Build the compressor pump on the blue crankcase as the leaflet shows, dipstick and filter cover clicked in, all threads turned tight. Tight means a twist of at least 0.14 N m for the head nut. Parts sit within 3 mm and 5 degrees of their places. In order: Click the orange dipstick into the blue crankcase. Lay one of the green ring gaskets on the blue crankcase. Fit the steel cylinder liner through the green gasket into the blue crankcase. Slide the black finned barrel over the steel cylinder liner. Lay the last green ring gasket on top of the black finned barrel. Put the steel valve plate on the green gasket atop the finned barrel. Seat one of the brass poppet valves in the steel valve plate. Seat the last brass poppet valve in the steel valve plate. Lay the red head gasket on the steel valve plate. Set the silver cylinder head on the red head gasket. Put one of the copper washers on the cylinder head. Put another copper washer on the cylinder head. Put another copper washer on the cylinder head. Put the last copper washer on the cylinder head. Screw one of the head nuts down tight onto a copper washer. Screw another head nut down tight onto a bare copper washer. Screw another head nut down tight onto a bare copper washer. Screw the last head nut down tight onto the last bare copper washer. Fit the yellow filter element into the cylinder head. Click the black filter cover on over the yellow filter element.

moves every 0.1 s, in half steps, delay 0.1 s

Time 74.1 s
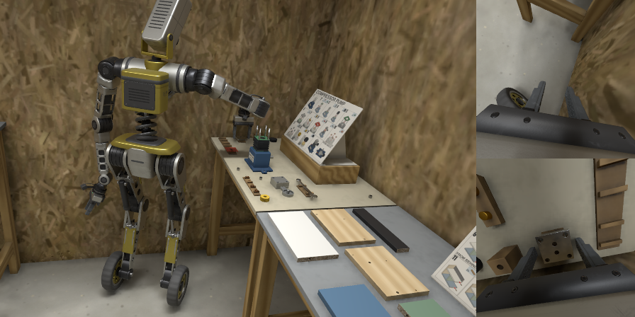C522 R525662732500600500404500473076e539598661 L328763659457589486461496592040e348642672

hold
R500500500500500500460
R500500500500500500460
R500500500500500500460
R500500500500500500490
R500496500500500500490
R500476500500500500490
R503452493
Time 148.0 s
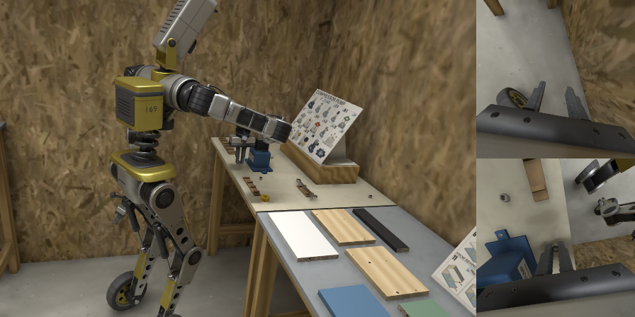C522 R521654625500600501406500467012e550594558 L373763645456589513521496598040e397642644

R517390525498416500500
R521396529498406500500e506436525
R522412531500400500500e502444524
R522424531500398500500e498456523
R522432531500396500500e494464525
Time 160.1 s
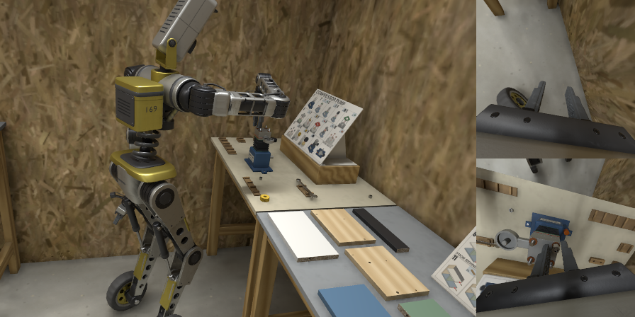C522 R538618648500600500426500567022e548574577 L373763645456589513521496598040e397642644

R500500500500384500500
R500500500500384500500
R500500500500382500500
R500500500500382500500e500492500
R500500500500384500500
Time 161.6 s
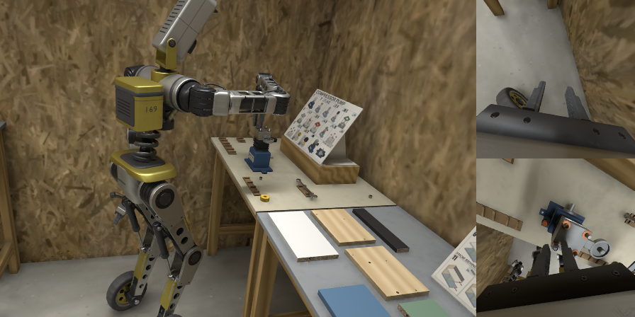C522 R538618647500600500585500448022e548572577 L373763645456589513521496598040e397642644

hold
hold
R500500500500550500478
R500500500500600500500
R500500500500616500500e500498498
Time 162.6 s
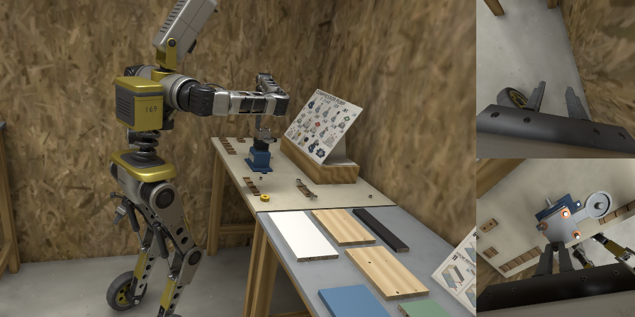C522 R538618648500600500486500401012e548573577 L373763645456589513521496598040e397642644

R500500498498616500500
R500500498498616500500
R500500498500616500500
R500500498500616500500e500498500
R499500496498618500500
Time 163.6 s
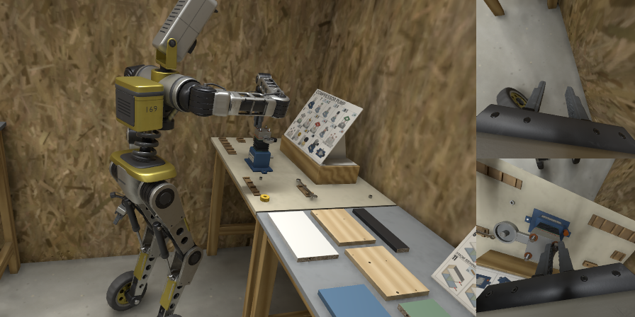C522 R538618648500600500431500573012e547575577 L373763645456589513521496598040e397642644

R498500498500616502500e500500500
R498500498500618502500
R498500498500618502500
R498500498500616500500
R498500498500616500500e500504500
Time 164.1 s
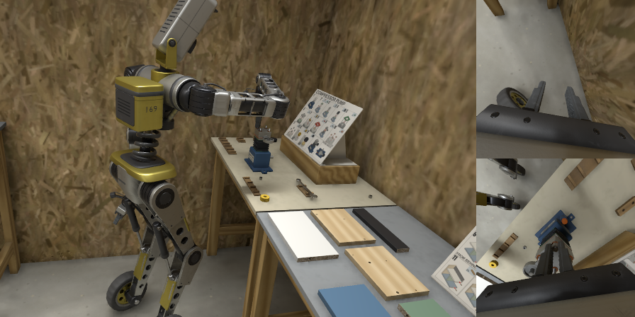C522 R538618648500600500536500593012e547576577 L373763645456589513521496598040e397642644

R498500500500608500500
R498500500500566500500
R498500500500522500500
R498500500500504500500
hold
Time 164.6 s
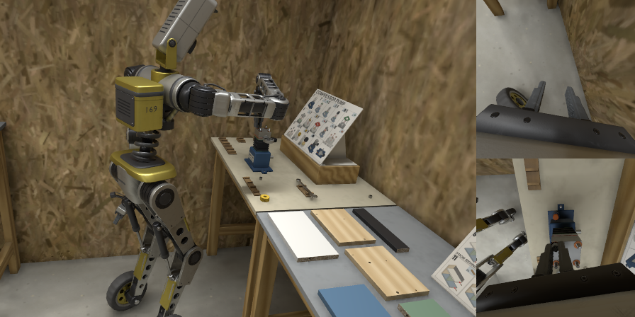C522 R538618648500600500590500545012e547577577 L373763645456589513521496598040e397642644

R498500500500492500510
R498500500500450500500
R498500500500404500500e502492498
R498500500500386500500
R498500500500382500500
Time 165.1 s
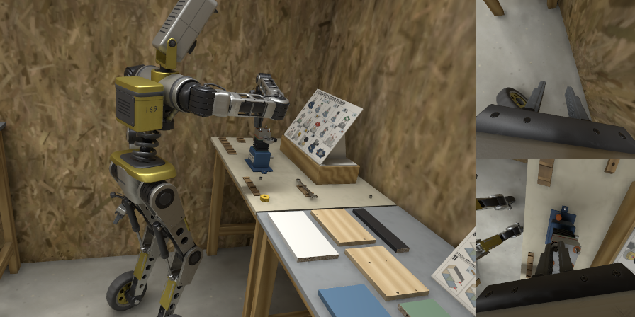C522 R538618648500600500568500573018e547576577 L373763645456589513521496598040e397642644

R500500500500382500500
R502500500500384500500e502492498
R500500500500384500500
R500500500500384500500
R500500500500382500500
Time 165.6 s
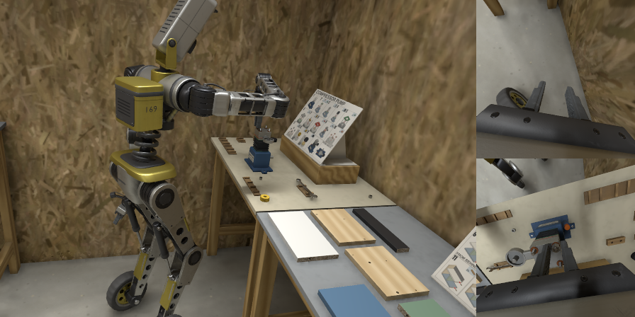C522 R538618648500600500463500593022e547575577 L373763645456589513521496598040e397642644

R500500500500382500500e502492498
R500500500498384500500
R500500500498384500500
R500500500500384500500
R500500500500384500500e502494498
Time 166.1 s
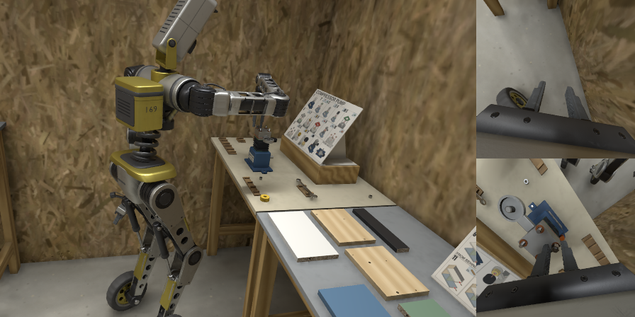C522 R538618648500600500400500507022e547574577 L373763645456589513521496598040e397642644

R500500500500382500500
R500500500500382500500
R500500500500384500500
R500500500500384500500e500494498
R500500500500384500500
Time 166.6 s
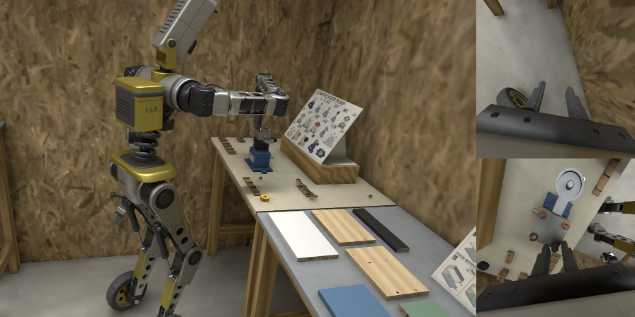C522 R538618648500600500450500413022e547573577 L373763645456589513521496598040e397642645

R500500500500384500500
R500500500500382500500
R500500500500382500500e502494498
R500500500500384500500
R500500500500392500500
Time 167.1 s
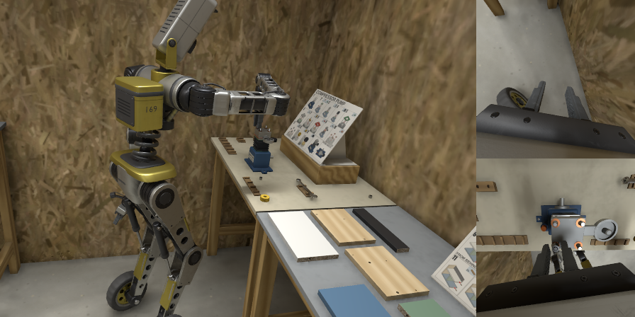C522 R538618648500600500557500417022e548572577 L373763645456589513521496598040e397642644

R500500500500434500500
R500500500500478500500
hold
hold
R500500500500550500478
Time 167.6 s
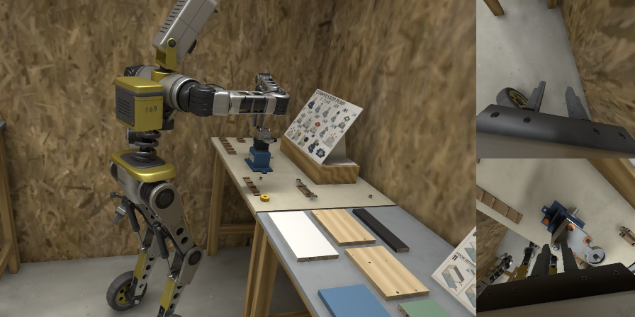C522 R538618648500600500590500457022e548572577 L373763645456589513521496598040e397642644

R500500500500598500500e500498498
R500500500500614500500
R500500500500616500500
R500500500502618500500
R500500500502618500500e502498498
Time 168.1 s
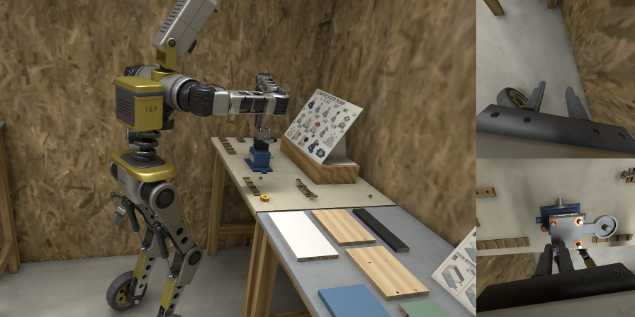C522 R538618648500600500530500405013e548573577 L373763645456589513521496598040e397642644

R502500500500616500500
R502500498500616500500
R502500498500616500500
R500500498500616500500e500500502
R500500498500618500500
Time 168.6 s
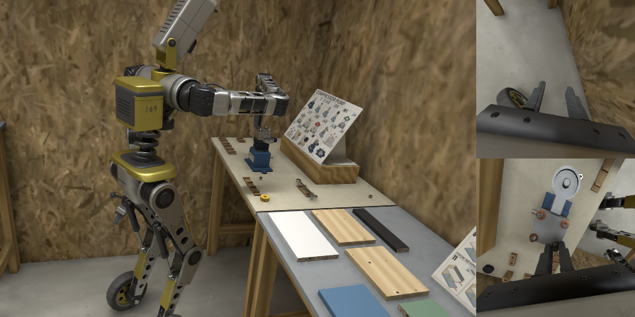C522 R538618648500600500436500424013e547574577 L373763645456589513521496598040e397642644

R499500496500618500500
R499500496500616500500e500502500
R499500496498616500500
R497500496498616502500
R497500496500616502500e502502498
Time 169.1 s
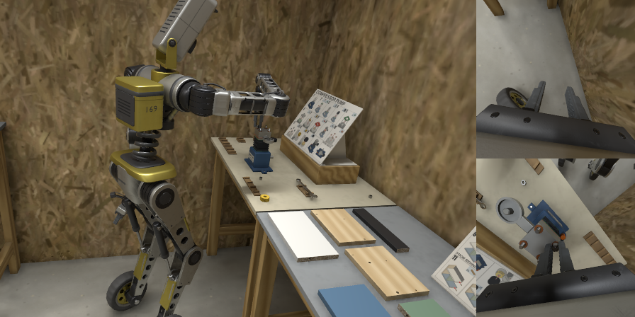C522 R538618648501600500407500536013e547574577 L373763645456589513521496598040e397642644

R497500496500616500500
R497500496500616502500
R497500496500616502500
R496500499500616500500e500502500
R496500499500616500500
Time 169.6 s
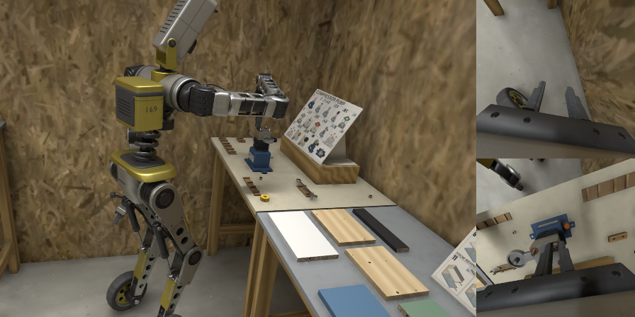C522 R539618648500600500491500600013e547576577 L373763645456589513521496598040e397642644

R496500499500616502500
R496500499500616502500e500504500
R496500501500608502500
R496500501500566500500
R498500500500522500500
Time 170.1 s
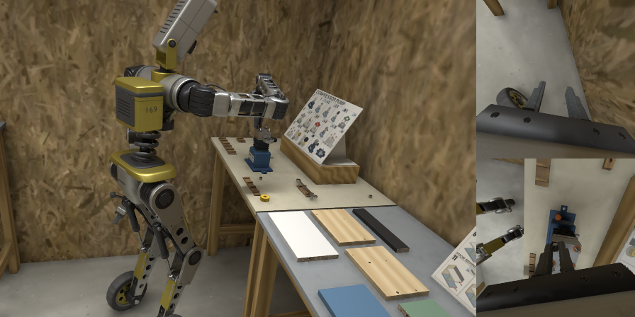C522 R538618647500600500584500554013e547576577 L373763645456589513521496598040e397642645

hold
hold
R498500500500450500510
R498500500500400500508
R498500500500384500500e500490502
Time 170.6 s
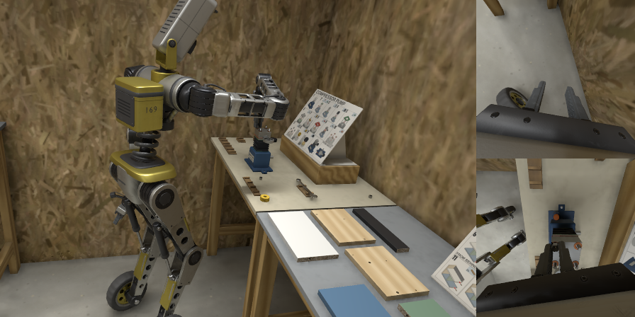C522 R538619648500600500582500558019e547577577 L373763645456589513521496598040e397642645

R500500500500384500500
R502500500500384500500
R500500500500382500500
R500500500500382500500e500494502
R500500500498384500500
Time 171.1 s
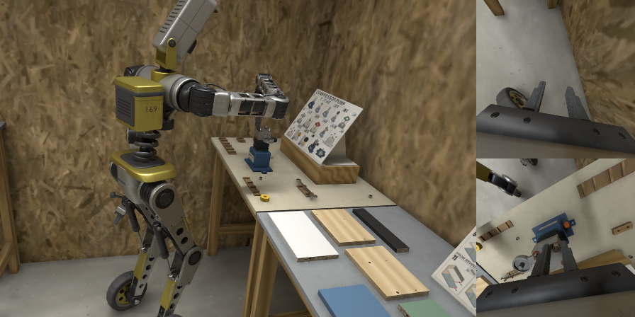C522 R538619648500600500484500599021e547576577 L373763645456589513521496598040e397642644

R500500500500384500500
R500500500500384500500e502492498
R500500500500384500500
R500500500500384500500
R500500500500382500500
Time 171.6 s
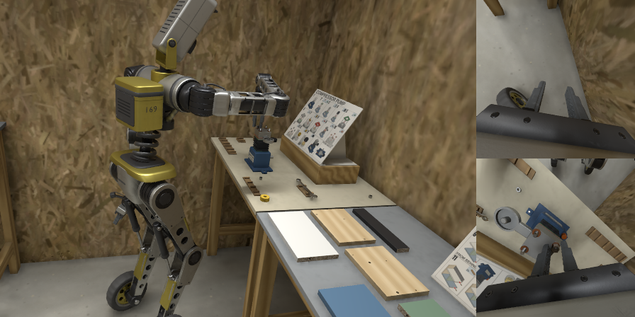C522 R538618648500600500404500529021e548574577 L373763645456589513521496598040e397642645

R500500500500382500500
R500500500500384500500e500492500
R500500500500384500500
R502500500500384500500
R500500500500384500500
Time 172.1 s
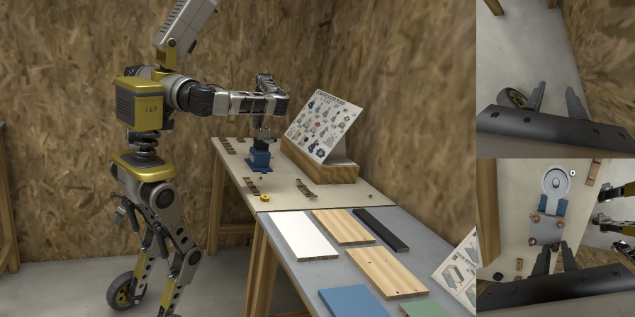C522 R538619648500600500433500426021e548573577 L373763645456589513521496598040e397642644

R500500500500382500500e500496502
R500500500500382500500
R500500500502384500500
R500500500502384500500e502494498
R500500500500384500500
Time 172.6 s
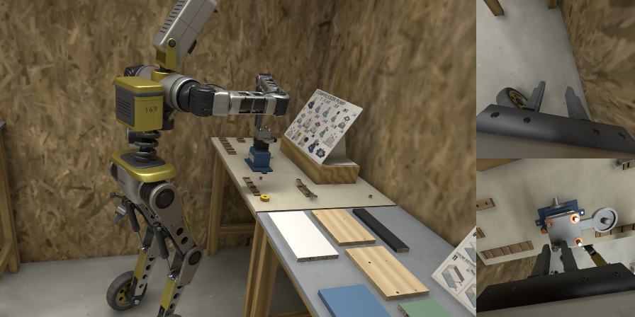C522 R538619648500600500537500407021e548573576 L373763645456589513521496598040e397642644

R500498500500392500500
R500500500500432500500
hold
hold
R500500500500500500500
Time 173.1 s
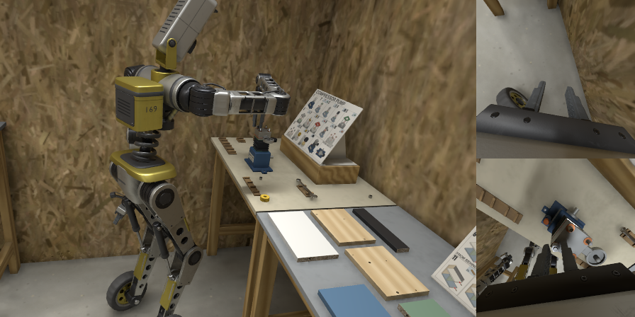C522 R538618648500600500590500457021e548572576 L373763645456589513521496598040e397642644

hold
R500500500500508500479
R500500500500550500500
R500500500500594500500e500496500
R500500500500614500500
R500500500500616500500
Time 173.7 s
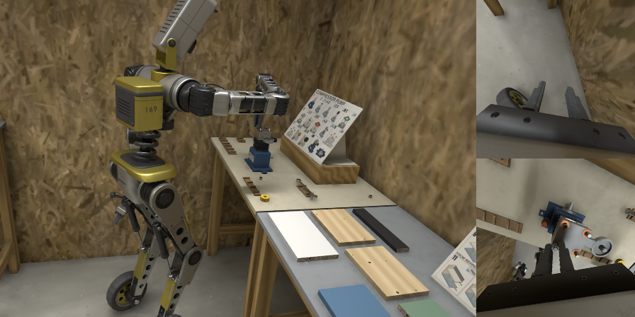C522 R538619648500600500569500427013e548572576 L373763645456589513521496598040e397642644

R500500500500616500500
R500500500500618500500e500500500
R500500500500618500500
R500500498500616500500
R500500498500616500500
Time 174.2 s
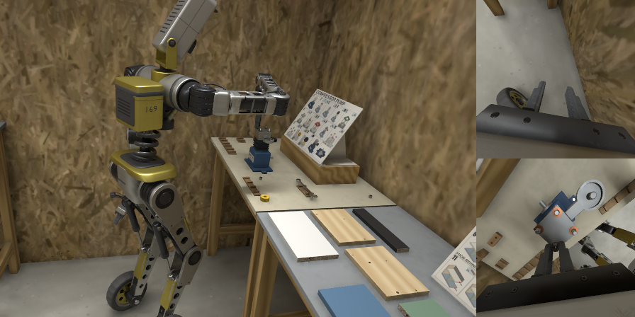C522 R538619648500600500464500407013e548573577 L373763645456589513521496598040e397642644

R500500498500616500500e500500502
R500500498500616500500
R500500498500616500500
R499500496500616500500e500500502
R499500496500618500500
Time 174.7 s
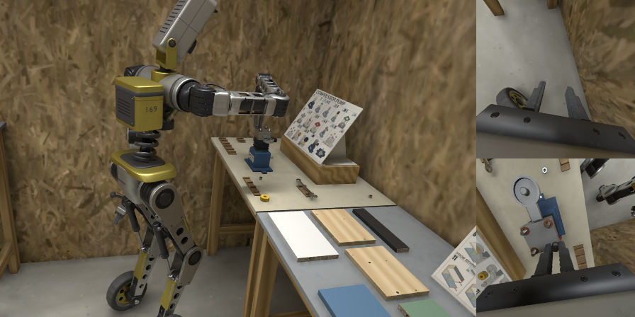C522 R538619648500600500400500491013e547574577 L373763645456589513521496598040e397642644

R497500496498618502500
R497500496498616502500
R497500496500616500500e500500500
R498500498500616500500
R498500498500616502500
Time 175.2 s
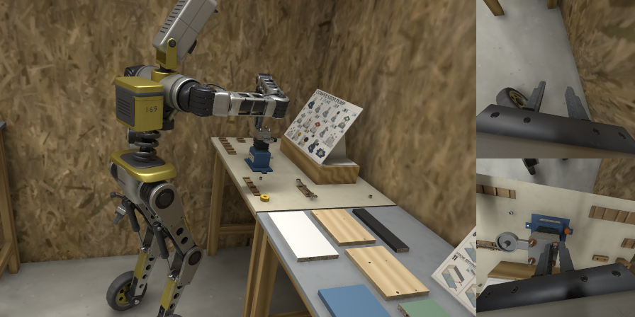C522 R538619648500600500449500586013e547575577 L373763645456589513521496598040e397642644

R496500499500618502500
R496500499500618500500e500502500
R496500499500612500500
R500500500500496500500 L500500500
hold
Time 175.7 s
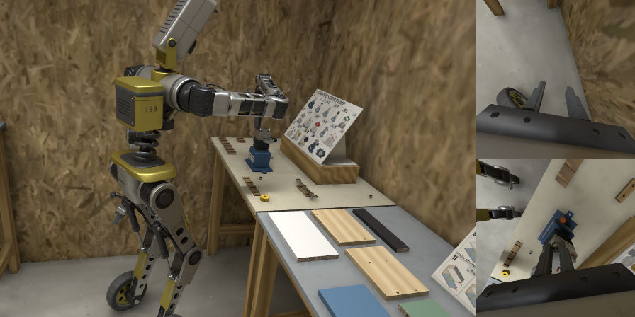C522 R538619648500600500553500585014e547576577 L373763645456589513521496598040e397642644

hold
hold
hold
R502500500500524500500
R502500500500550500500
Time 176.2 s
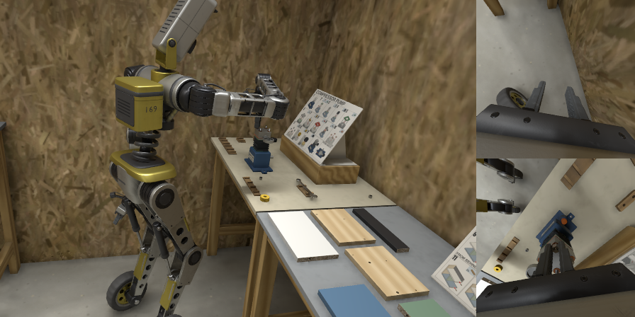C522 R538619648500600500535500594013e547576577 L373763645456589513521496598040e397642644

R502500500500558500500
R500500500500554500500
R498500500500534500500
hold
hold
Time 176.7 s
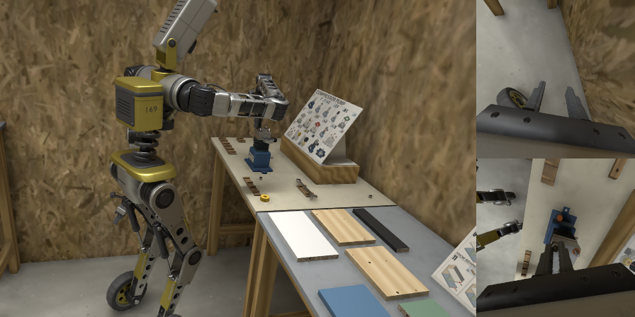C522 R538619648500600500570500571012e547577577 L373763645456589513521496598040e397642644

R500500500500526500500
R500500500500546500500e500494502
R500500500500534500500
hold
hold
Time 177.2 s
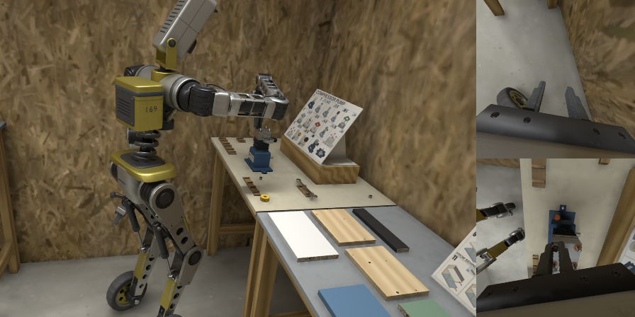C522 R538619648500600500584500555012e547577577 L373763644456589513521496598040e397642644

R500500500500526500500
R500500500500546500500
R500500500500534500500
hold
hold
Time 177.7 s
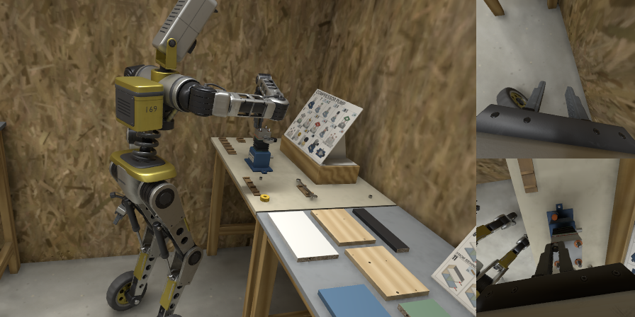C522 R538619648500600500593500536012e547577577 L373763644456589513521496598040e397642644

R500500500500466500510
R500500500500426500500
R500500500500410500500
R498500500500410500500
R498500500500410500500e502492498
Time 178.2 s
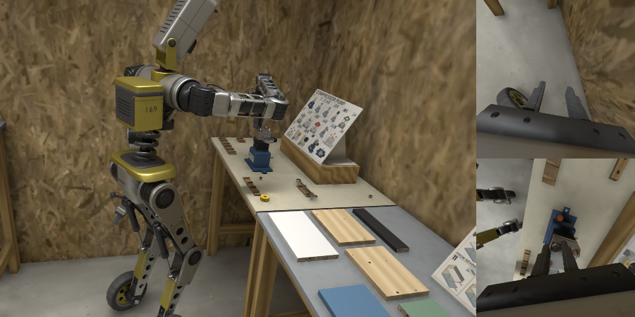C522 R538619648500600500562500579022e547577577 L373763645456589513521496598040e397642644

R500500500500416500500
R500498500500448500500
R500500500
hold
hold
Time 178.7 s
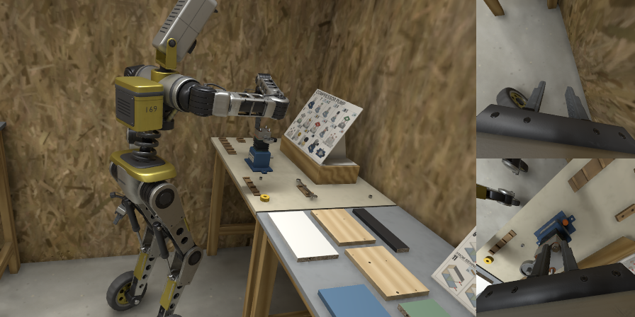C522 R538619648500600500517500599022e547576577 L373763645456589513521496598040e397642644

R500500500498500500478
hold
R498500500500500500500
hold
R500500500500510500500
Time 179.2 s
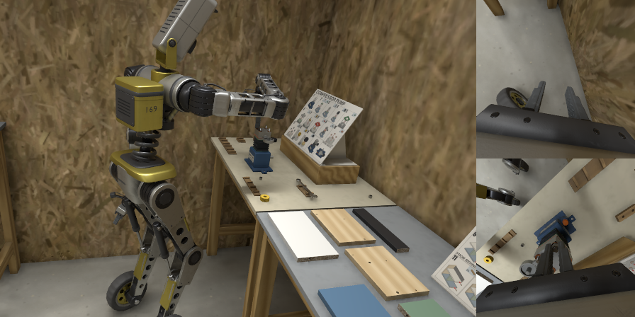C522 R538619648500600500517500599012e547576577 L373763645456589513521496598040e397642644

R500500500500528500500
R500500500500542500500
R500500500500546500500
R500500500500536500500
R500500500500518500500
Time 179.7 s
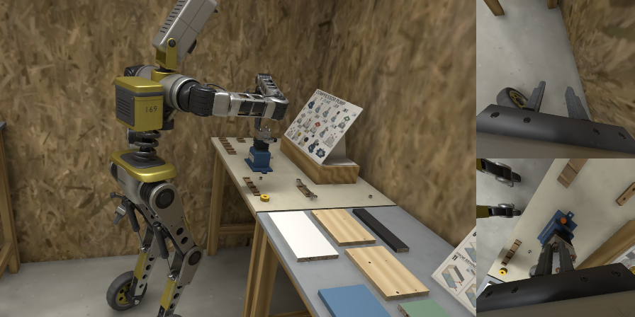C522 R538619648500600500543500590013e547577577 L373763645456589513521496598040e397642644

hold
hold
R502500500500502500513
hold
hold
hold
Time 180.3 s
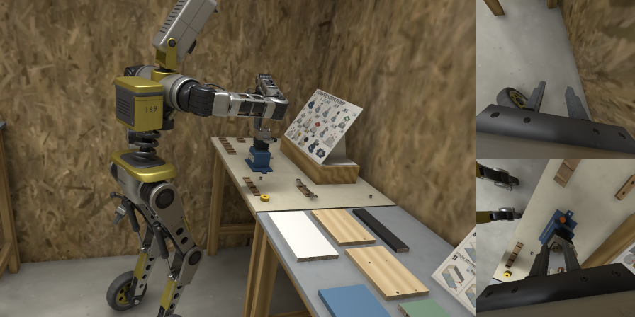C522 R538619648500600500547500588026e547577577 L373763645456589513521496598040e397642644

R498486500
R498460500500498500500e501474504
R500448490500484500500e503466495
R505454473498464500500e510464476
R510470454500440500500e519470458
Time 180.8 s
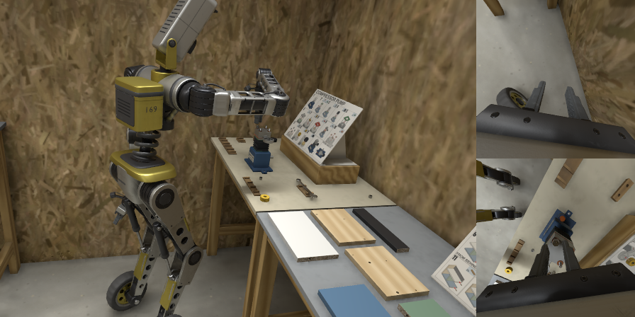C522 R538612647500600500543500590026e547572577 L373763645456589513521496598040e397642644

R513488435500418500500e525488437
R513510425500406500500e526508426
R513530423498400500500e521520423
R515542422498398500500e516524420
R514546420498398502500e512524417
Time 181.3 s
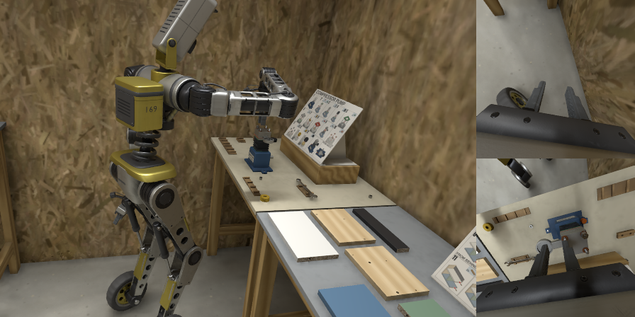C522 R541611629501600500467500594026e553571560 L373763644456589513521496598040e397642644

R514548420498400500500e505522416
R515550424498402500500e500520421
R511566435498414500500e496522430
R507592450500434500500
R507610468500458500500
